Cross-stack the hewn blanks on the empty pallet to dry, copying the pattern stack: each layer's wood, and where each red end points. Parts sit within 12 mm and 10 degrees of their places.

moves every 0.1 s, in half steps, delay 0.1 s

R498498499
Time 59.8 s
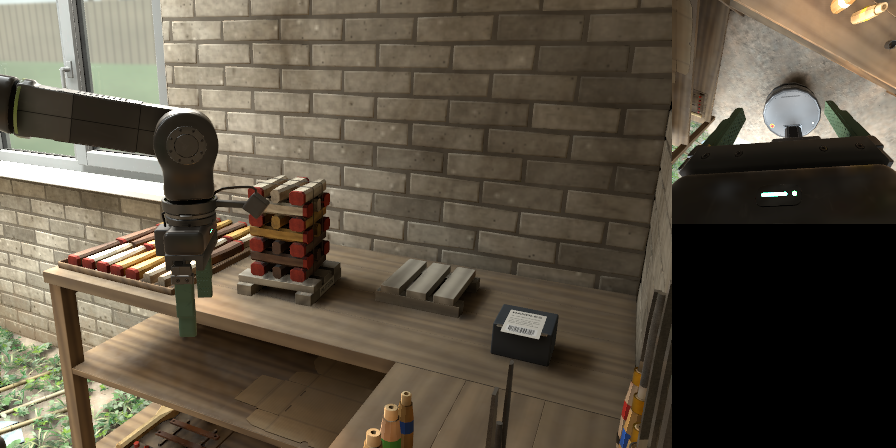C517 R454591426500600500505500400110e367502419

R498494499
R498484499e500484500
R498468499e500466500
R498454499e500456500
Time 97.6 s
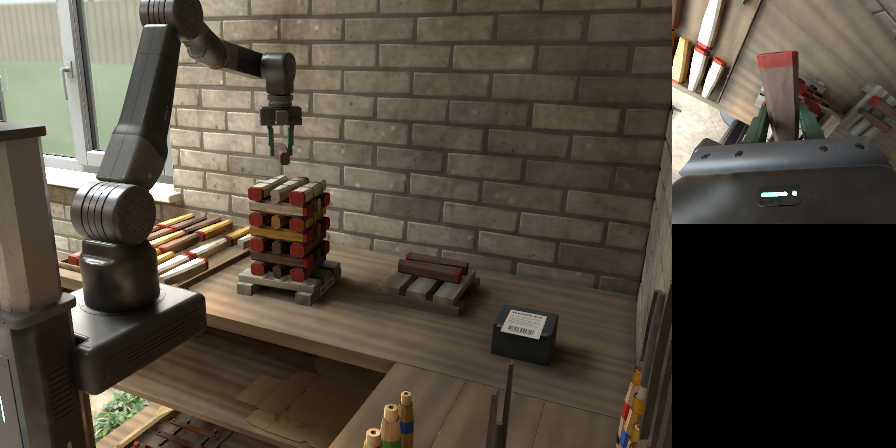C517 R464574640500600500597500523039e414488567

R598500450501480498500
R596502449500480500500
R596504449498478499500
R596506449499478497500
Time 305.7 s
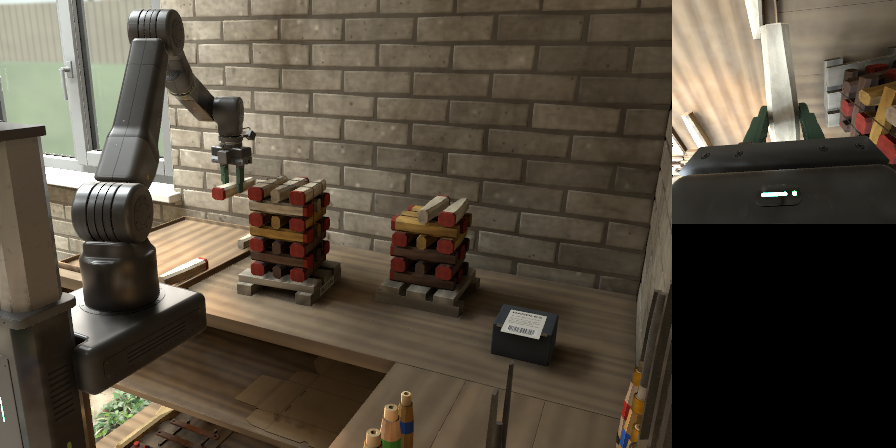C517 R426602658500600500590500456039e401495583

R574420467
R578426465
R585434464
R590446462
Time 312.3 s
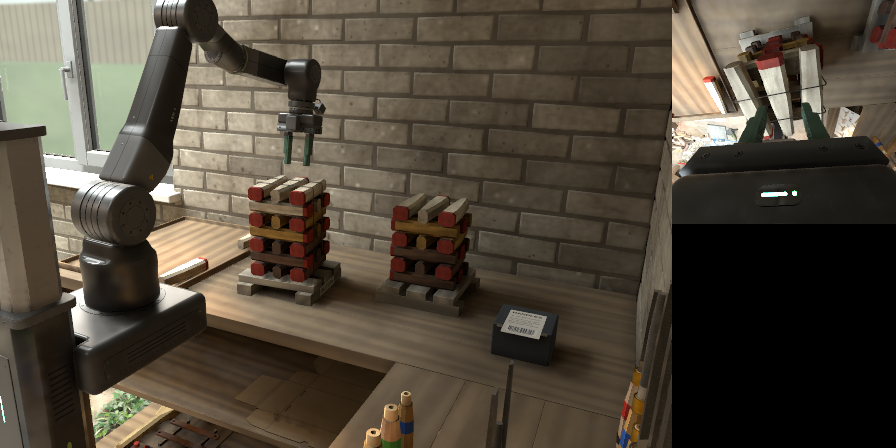C517 R471577624492598483589500454047e420489567

R390504520493500505500
R391514518493502505500
R394526517491502505500
R404546513493500505500
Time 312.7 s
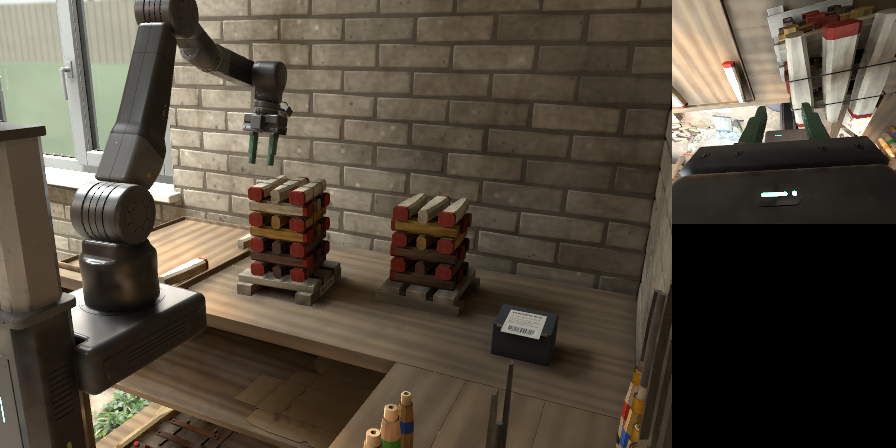C517 R447579628488597477589500454047e410487568

R415566510493500505500
R425580503493500505500
R433588500493500505500
R440592500494500504500
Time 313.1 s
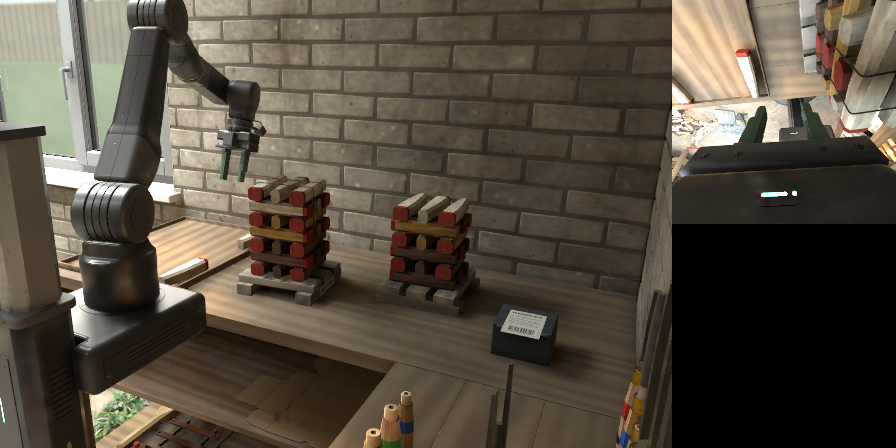C517 R427593631485595471589500454047e404490574

R442592500494502504500
R445594499493502505500
R445596498493500505500
R447596499494500504500
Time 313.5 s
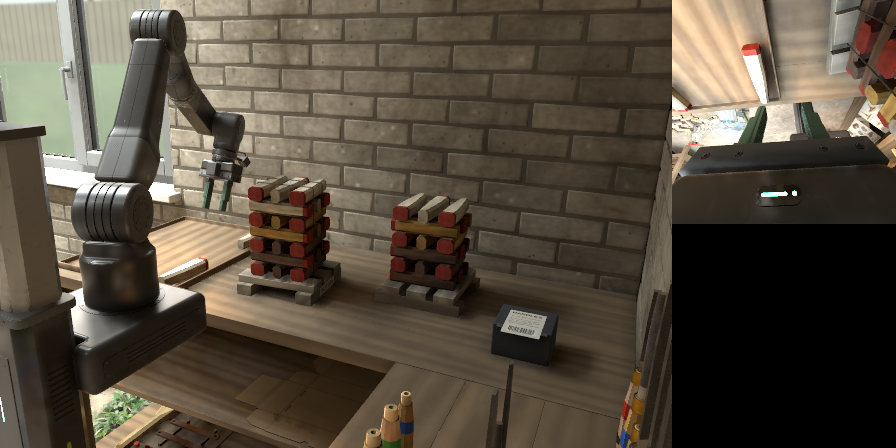C517 R414614631482592466588500453047e401498586

R447594499494500504500
R450592498493500505500
R453586499493502505500
R462568499494502504500
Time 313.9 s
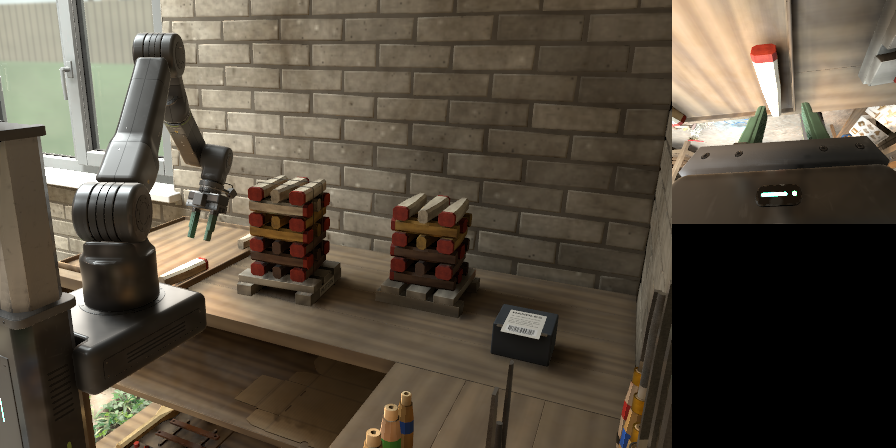C517 R403635631479589460588500453047e396510599

R475546497
R487520496
R496504498
hold
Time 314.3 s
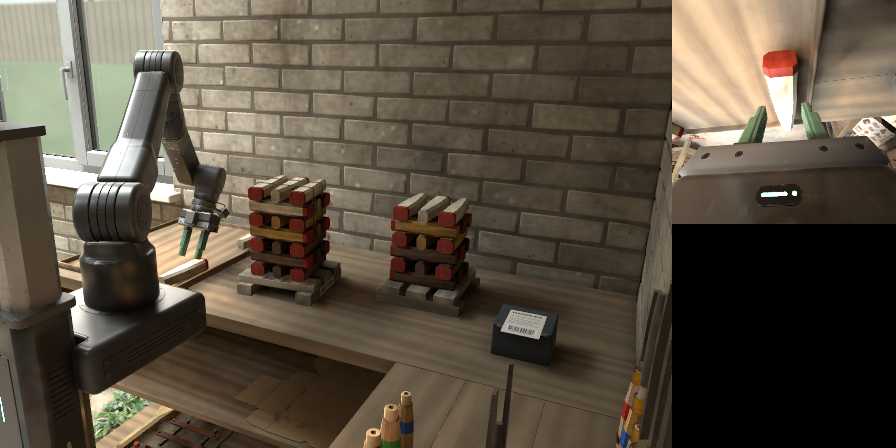C517 R396646631478588458588499453047e393518605

hold
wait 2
R504498497
R504498495
hold
